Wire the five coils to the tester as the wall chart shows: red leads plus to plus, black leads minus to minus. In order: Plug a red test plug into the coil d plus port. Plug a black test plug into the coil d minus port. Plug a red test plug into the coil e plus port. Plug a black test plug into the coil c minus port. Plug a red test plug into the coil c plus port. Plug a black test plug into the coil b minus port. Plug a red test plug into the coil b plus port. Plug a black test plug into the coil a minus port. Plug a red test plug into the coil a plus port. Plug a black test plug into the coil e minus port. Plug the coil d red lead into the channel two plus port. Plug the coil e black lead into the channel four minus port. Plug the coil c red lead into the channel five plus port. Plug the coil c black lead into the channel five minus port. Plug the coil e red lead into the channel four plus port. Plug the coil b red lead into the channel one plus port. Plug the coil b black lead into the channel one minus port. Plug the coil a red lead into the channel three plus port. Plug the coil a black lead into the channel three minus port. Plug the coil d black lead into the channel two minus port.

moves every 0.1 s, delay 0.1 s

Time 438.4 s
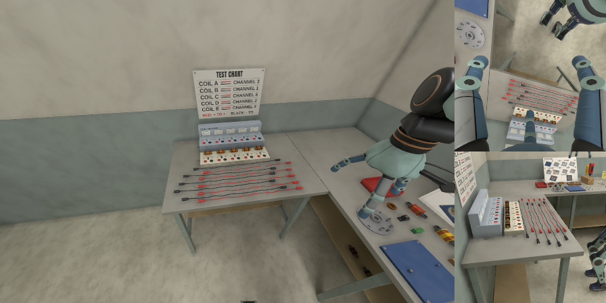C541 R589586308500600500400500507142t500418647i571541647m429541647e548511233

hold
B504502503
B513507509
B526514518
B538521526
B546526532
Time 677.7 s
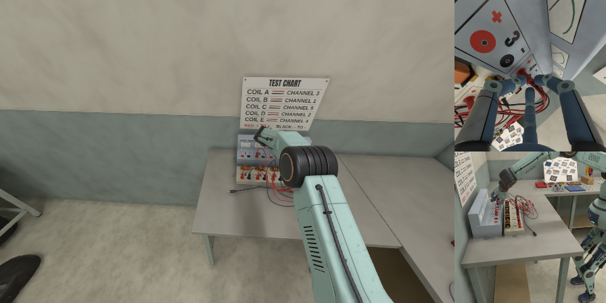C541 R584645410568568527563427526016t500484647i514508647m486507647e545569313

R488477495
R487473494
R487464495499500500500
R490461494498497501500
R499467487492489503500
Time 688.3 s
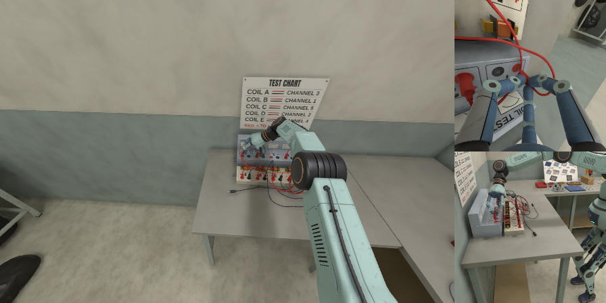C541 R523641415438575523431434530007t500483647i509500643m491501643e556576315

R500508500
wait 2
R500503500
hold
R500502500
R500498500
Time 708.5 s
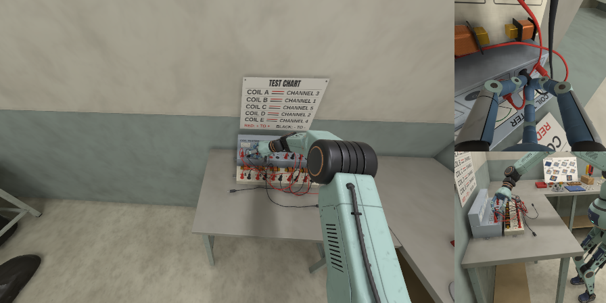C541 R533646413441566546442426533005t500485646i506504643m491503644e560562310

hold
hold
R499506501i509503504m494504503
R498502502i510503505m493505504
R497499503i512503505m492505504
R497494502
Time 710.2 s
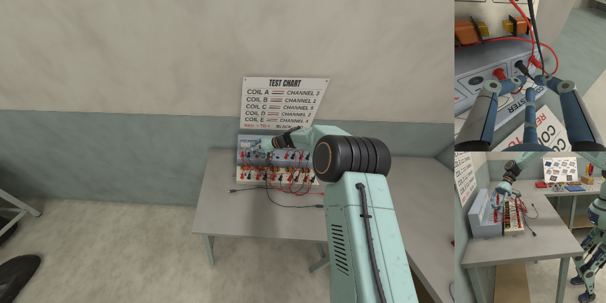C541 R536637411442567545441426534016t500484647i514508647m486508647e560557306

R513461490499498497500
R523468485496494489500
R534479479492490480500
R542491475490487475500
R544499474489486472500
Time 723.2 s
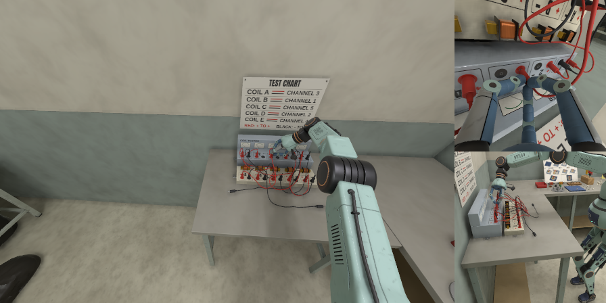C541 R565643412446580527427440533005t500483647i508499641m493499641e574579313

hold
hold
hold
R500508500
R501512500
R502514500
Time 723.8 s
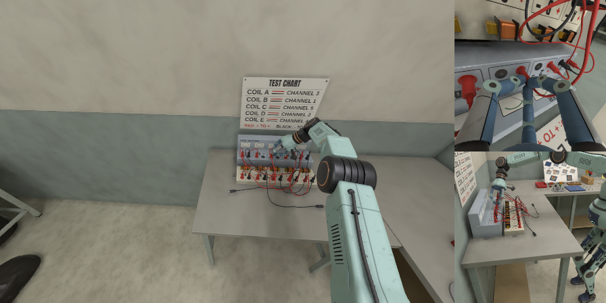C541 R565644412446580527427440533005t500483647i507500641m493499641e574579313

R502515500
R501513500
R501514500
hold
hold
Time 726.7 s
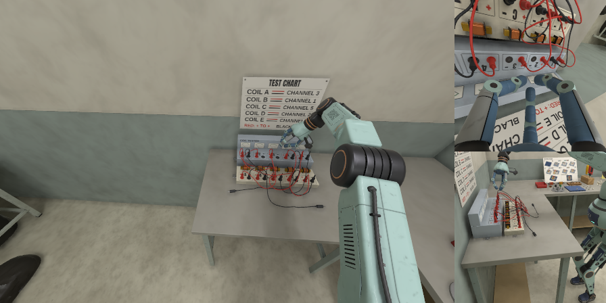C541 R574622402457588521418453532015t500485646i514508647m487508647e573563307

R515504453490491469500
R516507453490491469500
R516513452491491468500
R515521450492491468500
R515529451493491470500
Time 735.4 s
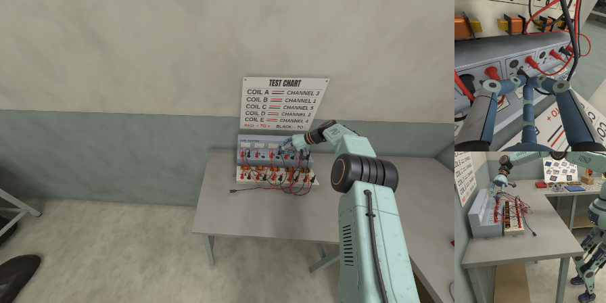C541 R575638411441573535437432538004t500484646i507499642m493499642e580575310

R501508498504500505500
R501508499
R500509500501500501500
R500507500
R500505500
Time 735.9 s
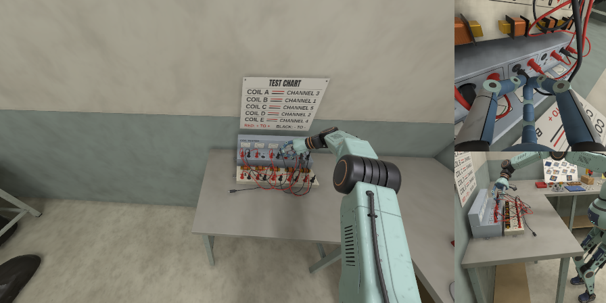C541 R575642410437567539442426534004t500484646i507499642m493499642e582576309

hold
hold
hold
R500506499
R501509499
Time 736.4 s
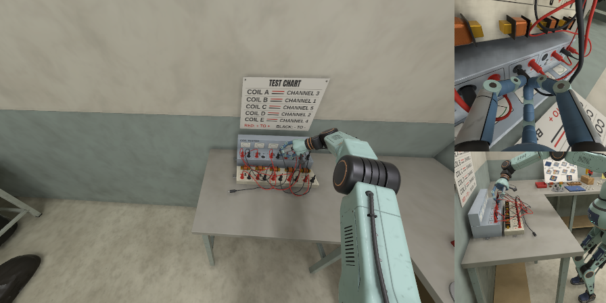C541 R575643410437567539442426533004t500484646i507500642m493500642e582576309

R501509499
R501511499
R501513499
R501514500i485493490m516492489
R500513500
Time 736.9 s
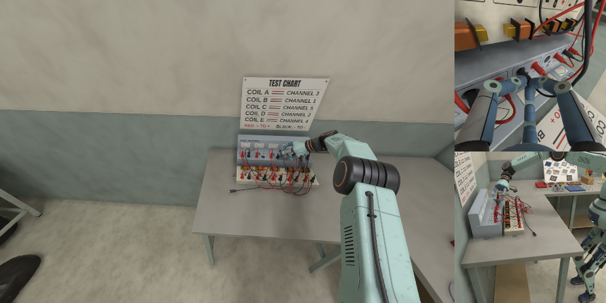C541 R576644410437566540442425533004t500485646i507503643m493503643e583577310

R501511500i485493490m516492489
R500511500
R500511500
hold
hold
R498506501t500499501i507502504m493502504
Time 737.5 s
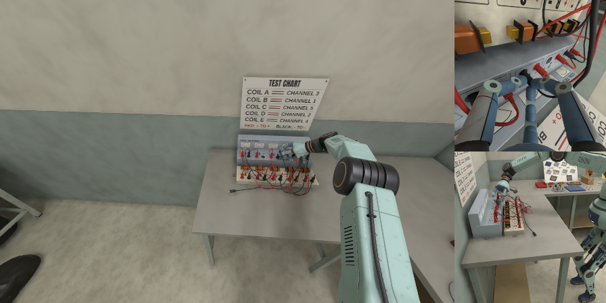C541 R576646410437566540442425533006t500485646i507506643m493506643e583578310

R497503502i508502504m492503504
R496499502i510503504m491503504
R497494502i507502503m494502503
R499495500i502501501m499500500
R500498500t500501500i498500500m502499499
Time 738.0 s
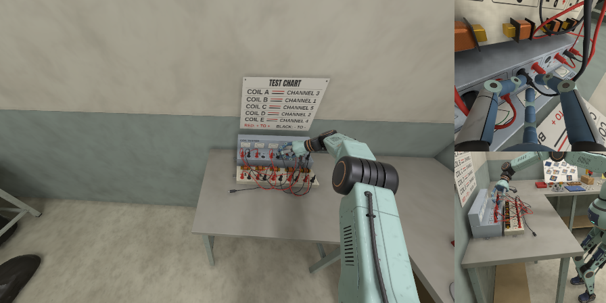C541 R575645410437567539442426534019t500484647i516508648m484509648e582577310

Ri497499499
hold
R499500500
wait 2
R500500500
R502496499t500500499
R506488496
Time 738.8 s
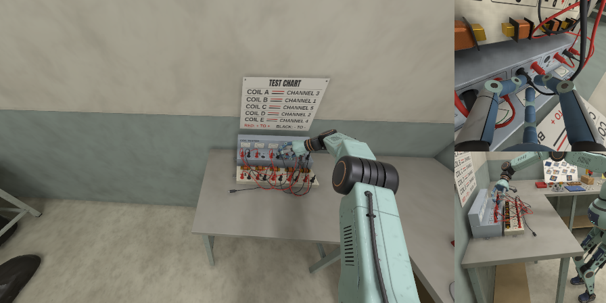C541 R575645410437567539442426534015t500484647i514508647m486508647e582577310

R510480494
R513473492
R513466492499501500500
R510457492498503500500t500500501
R501461490494509499500
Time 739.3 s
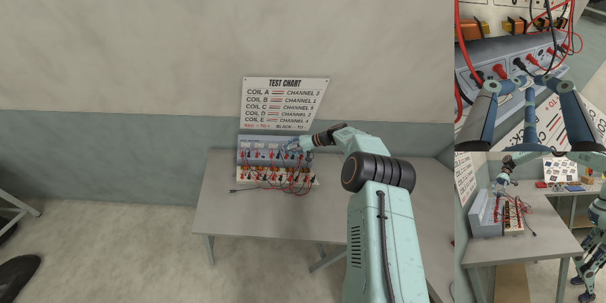C541 R580633407437567539442426534015t500484646i514508647m486508647e583570306

R489476486487519498500
R479490485482526497500
R475497486481528496500
R475500487481528496500
R475501486480528496500
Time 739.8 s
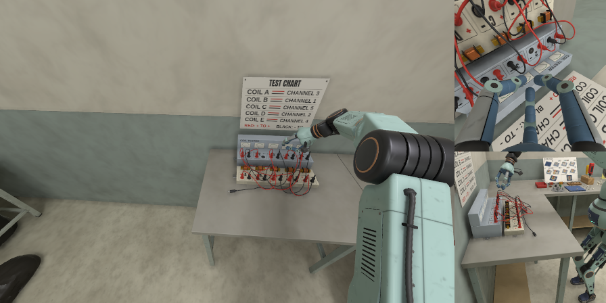C541 R574622400455579541459440569015t500484647i514508647m486508647e573548297

R475501486480528496500
R474500487480529496500
R474501488480529497500
R475501488480529497500
R476502487480529497500
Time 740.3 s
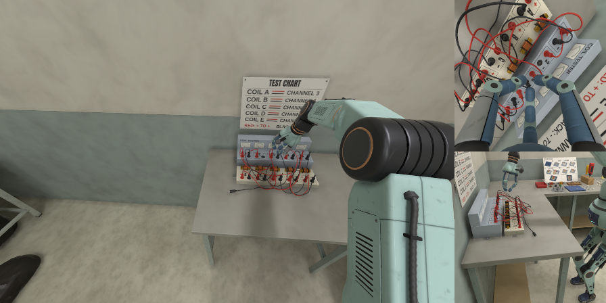C541 R561623393479594527501473596015t500484647i514508647m486508647e560540294

R476502487481529497500
R475503487481529498500
R474506487481529501500
R474510486483530505500
R474514485486530509500
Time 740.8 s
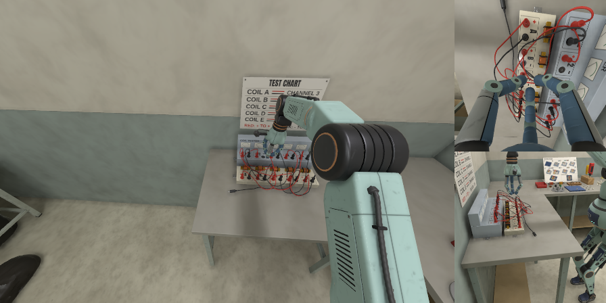C541 R548624385490599500552506585015t500484647i514508647m486508647e552547300

R474517483488530513500
R475520482491530516500
R475521483493530517500
R475521483494530518500
R474522482494530518500
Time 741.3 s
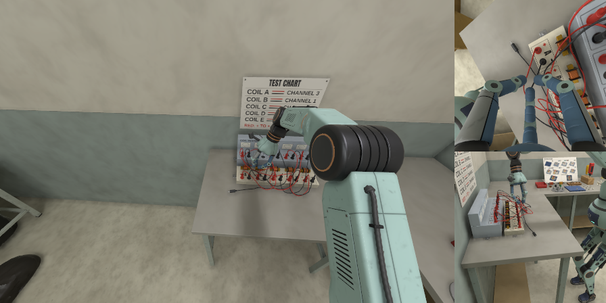C541 R533634376464593492583536542015t500484647i514508647m486508647e552546300

R474522482494530518500
R475525482494528517500
R477529484495526515500
R482532487496520511500
R488534492498511506500
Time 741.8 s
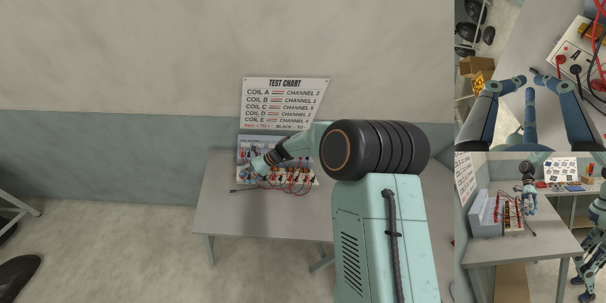C541 R518646368437577509576564493015t500484647i514508647m486508647e553542296

R493531497500504502500
R495526499
R497518499
hold
R500501500
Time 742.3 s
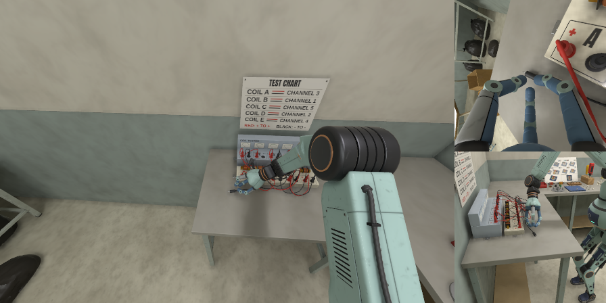C541 R513661366434573515571568484015t500484647i514508647m486508647e553548301

hold
hold
hold
R497506501500503500500
R494511502500506500500
R494513502500506500500
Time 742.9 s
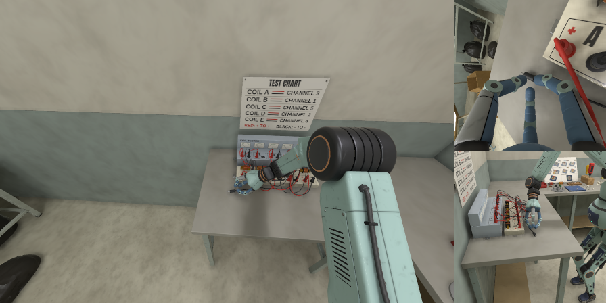C541 R512663366434573517571568482015t500484647i514508647m486508647e552549302

R495512501500504500500
R496511500500502500500
R497509499
hold
R500502500
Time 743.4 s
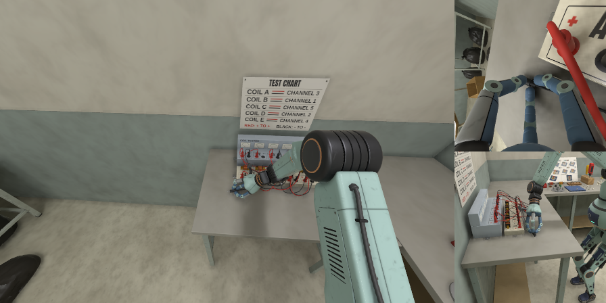C541 R510668366435573520570568478015t500484647i514507647m486507647e551552304

Ri500501500m500501500
hold
Ri490496498m510495498
Ri483492490m516491490
Rm515492490
Ri489495492m511496492
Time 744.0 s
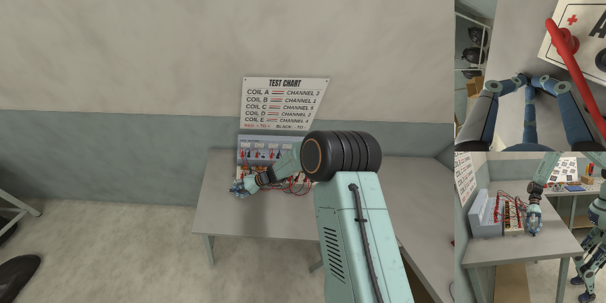C541 R510669366435573520570568478007t500484647i508504645m491503645e551552304

Ri491499495m510501495
Ri492500496m509502496
hold
Ri492500496
hold
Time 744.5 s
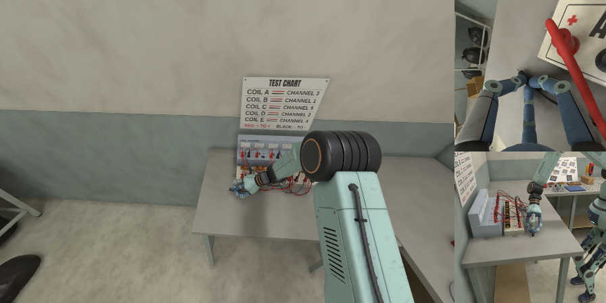C541 R510669366435573520570568478006t500484647i508502644m491502643e551552304

hold
Ri485493489m516493489
Ri484492489
Ri485493490
Ri486497491m515497491
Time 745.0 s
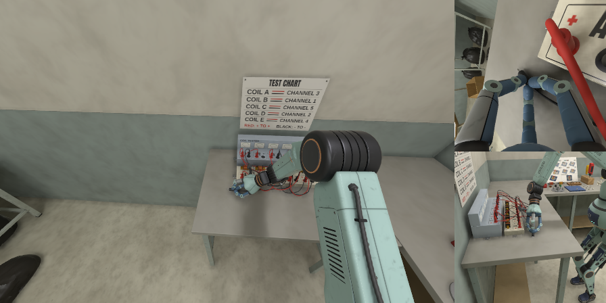C541 R510669366435573520570568478005t500484647i508501643m492501643e551552304

Ri487499493
Rt500502499m515498491
hold
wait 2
Ri484496489m516496489
Ri484495489m517495489
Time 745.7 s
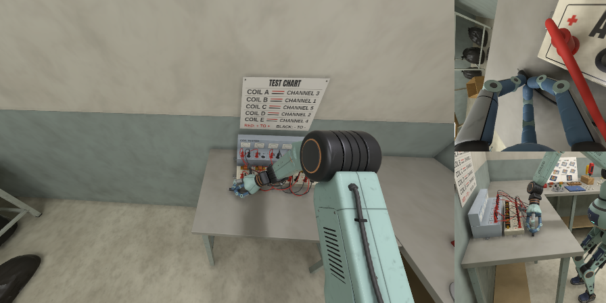C541 R510669366435573520570568478005t500483647i507499642m492499642e551552304

hold
Ri484496489
Rm517496489
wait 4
R501493494
R503486486
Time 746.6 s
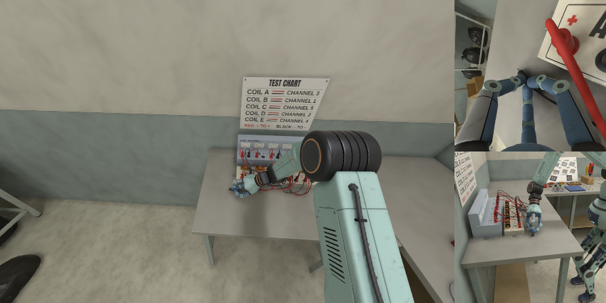C541 R510669366435573520570568478005t500483647i507499642m492499642e551552304

R507481479
R510479474499499498500
R514478471499497496500
R518478470498495494500
R522478469498493492500
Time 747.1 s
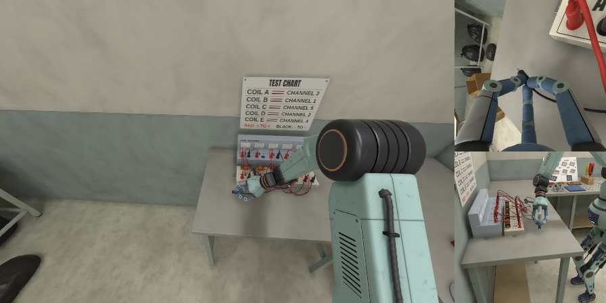C541 R514659355437575519572566479005t500483647i507499642m492499642e552540294

R523478472498492489500
R523477483498490486500
R521476496499488484500
R518476512501487482500
R514478523502487481500
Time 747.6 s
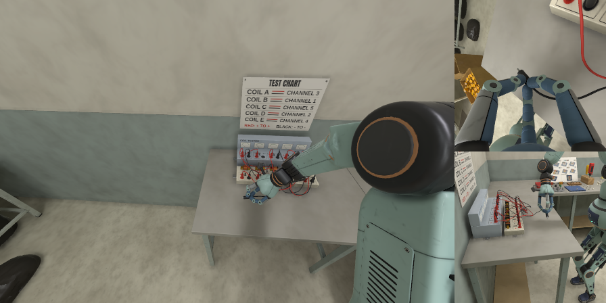C541 R527647343452587508587548491005t500483647i507499642m492499642e553528280

R511480531502487480500
R511480534503487479500
R510480535503487479500
R510481534503487480500
R510481534504487480500
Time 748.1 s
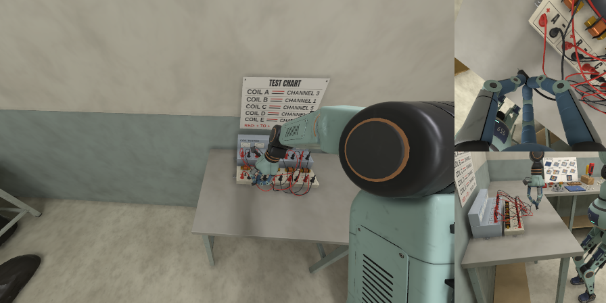C541 R535636358485599505598514514005t500483647i507499642m492499642e548529282

R510482534504487480500
R510483536504487480500
R510486538505487480500
R511488543508485479500
R512492546510484478500
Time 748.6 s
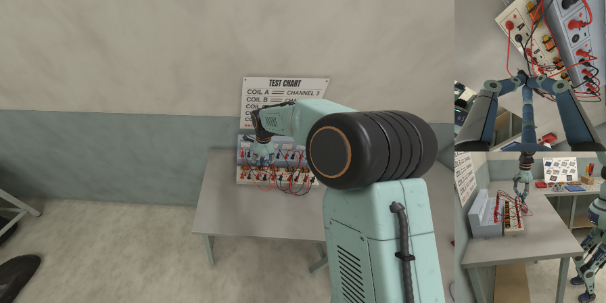C541 R542627377520597512590477537005t500483647i507499642m492499642e542536290

R513497549512484479500
R512502550513484480500
R511508547513485482500
R509514542512486484500
R506523528508490490500
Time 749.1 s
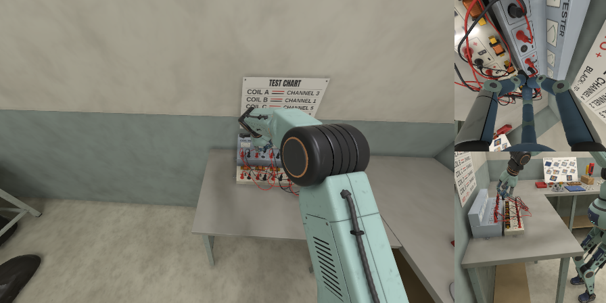C541 R550625404546580539562440550005t500483647i507499642m492498642e537547299

R503530513505495495500
R502529504
R500522501
R500513500
hold
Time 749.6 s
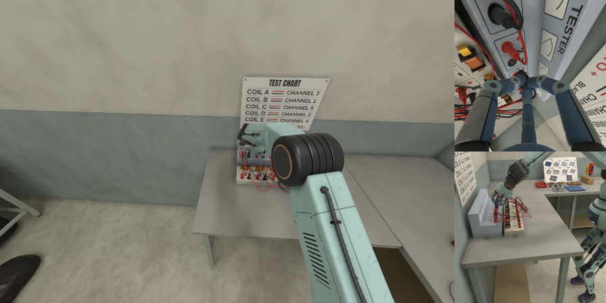C541 R552637412550571549551430550005t500483647i507499642m492499642e536555305

hold
hold
hold
R501502501497500502500
R500503501495500504500
R500505501496500503500
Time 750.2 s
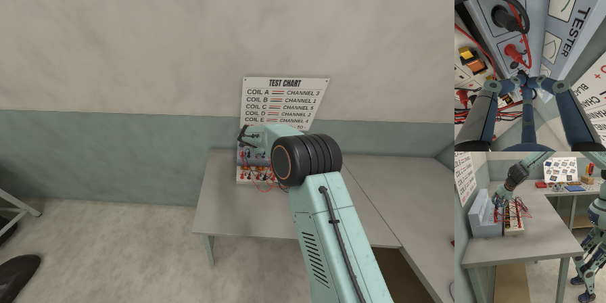C541 R552639412549572548551431551005t500483647i507499642m492499642e536556305

R500507501
R500508501
R499507500
hold
R500503500
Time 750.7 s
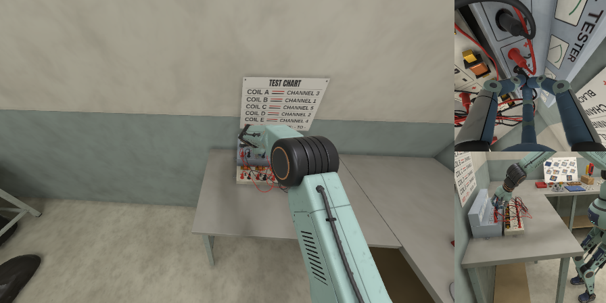C541 R552642412547575546553434553005t500483647i507499642m492499642e536558306

hold
hold
R500505499
R499509499
R499511499
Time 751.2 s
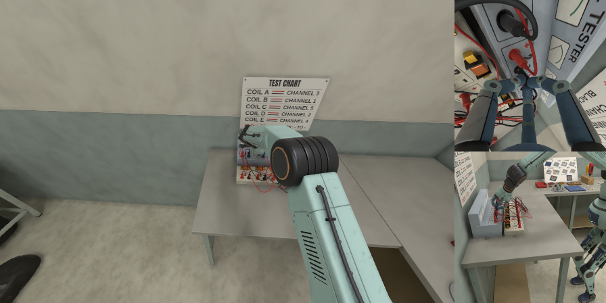C541 R552642412547575546553434553005t500483647i507499642m492499642e536558307

R499512499499500501500
R499513499
R499515499i483493488m517493489
R499515499i483493489m517493489
R499513500
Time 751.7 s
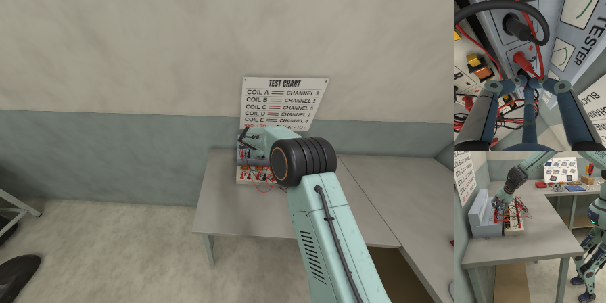C541 R551645412547575546553434553004t500485647i507502642m493502642e536559308

R499512500
hold
hold
R501508501i508505505m493505505
R502504502i509506505m492506505
R502501503i510507505m491506505
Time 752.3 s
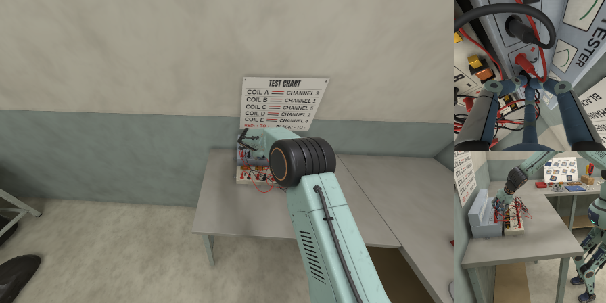C541 R551645412547575546553434553005t500485647i507504643m492504643e536559308

R502495503i507505503m493505503
R501494501i500501500
R501496500i497498499
Rm498502501
Rm499501501
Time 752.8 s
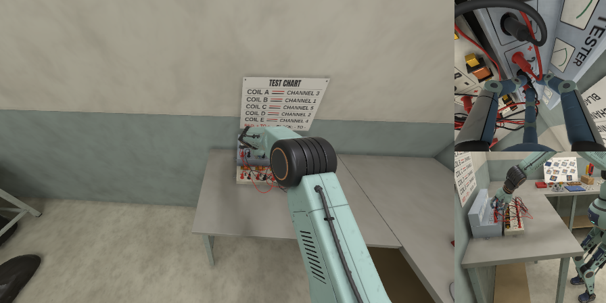C541 R552644412546576546554435554018t500485647i515510648m484509648e537559307

hold
Rm500501500
R500499500t500494500i505502499m495504499
R498492498t500485500i513507500m485509499
R495484495i512507500m483510499
R492477492m485509499
R491472491m490507499
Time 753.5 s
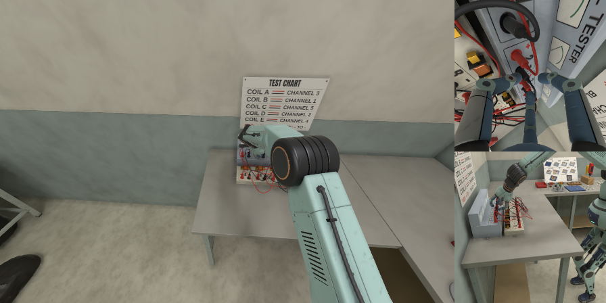C541 R551641411546576546554435554039t500473647i523513647m475514647e536556305

R492464491
R494458491m501500501
R500456486498498500500m506496501
R508459479497496500500m507495501
R521470470495493501500
